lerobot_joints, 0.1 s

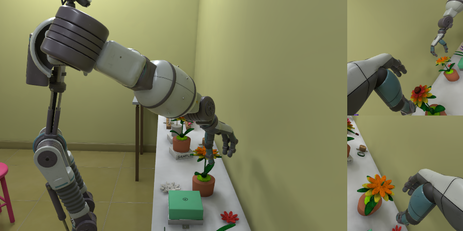R joints 11 100 -29 117 71 -18 18, 537 -499 213, 12 0 -99, 94 34 11, 66, tips 22 15 153, 34 101 155, 9 101 155. L joints 74 61 -81 138 24 -31 52, 517 11 325, 34 -42 -84, -52 66 -54, 92, tips 21 -2 153, 34 -114 154, 9 -114 154. Torso joints 556. Camera 31 -1378 692, 32 89 -31, 95 -32 4
{"right_j1.pos": 11.2, "right_j2.pos": 100.4, "right_j3.pos": -28.9, "right_j4.pos": 116.7, "right_j5.pos": 70.7, "right_j6.pos": -18.3, "right_j7.pos": 17.9, "right_grip.pos": 55, "right_thumb_x.pos": 21.6, "right_thumb_y.pos": 14.9, "right_thumb_z.pos": 153.5, "right_index_x.pos": 33.8, "right_index_y.pos": 100.8, "right_index_z.pos": 154.6, "right_middle_x.pos": 8.9, "right_middle_y.pos": 101.0, "right_middle_z.pos": 154.7, "left_j1.pos": 74.0, "left_j2.pos": 60.9, "left_j3.pos": -80.5, "left_j4.pos": 137.6, "left_j5.pos": 23.9, "left_j6.pos": -31.3, "left_j7.pos": 52.0, "left_grip.pos": 77, "left_thumb_x.pos": 21.0, "left_thumb_y.pos": -1.8, "left_thumb_z.pos": 152.8, "left_index_x.pos": 34.0, "left_index_y.pos": -113.8, "left_index_z.pos": 154.5, "left_middle_x.pos": 8.9, "left_middle_y.pos": -114.2, "left_middle_z.pos": 153.8, "t1.pos": 555.7}

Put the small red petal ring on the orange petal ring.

{"right_j1.pos": 6.2, "right_j2.pos": 97.4, "right_j3.pos": -26.1, "right_j4.pos": 109.7, "right_j5.pos": 89.1, "right_j6.pos": -18.0, "right_j7.pos": -5.5, "right_grip.pos": 55, "right_thumb_x.pos": 21.6, "right_thumb_y.pos": 15.2, "right_thumb_z.pos": 153.5, "right_index_x.pos": 33.8, "right_index_y.pos": 101.0, "right_index_z.pos": 154.7, "right_middle_x.pos": 8.9, "right_middle_y.pos": 100.4, "right_middle_z.pos": 154.7, "left_j1.pos": 74.0, "left_j2.pos": 60.8, "left_j3.pos": -80.5, "left_j4.pos": 137.6, "left_j5.pos": 23.8, "left_j6.pos": -31.4, "left_j7.pos": 52.1, "left_grip.pos": 78, "left_thumb_x.pos": 21.1, "left_thumb_y.pos": -2.0, "left_thumb_z.pos": 152.8, "left_index_x.pos": 34.0, "left_index_y.pos": -113.5, "left_index_z.pos": 154.5, "left_middle_x.pos": 8.9, "left_middle_y.pos": -114.6, "left_middle_z.pos": 153.8, "t1.pos": 555.9}
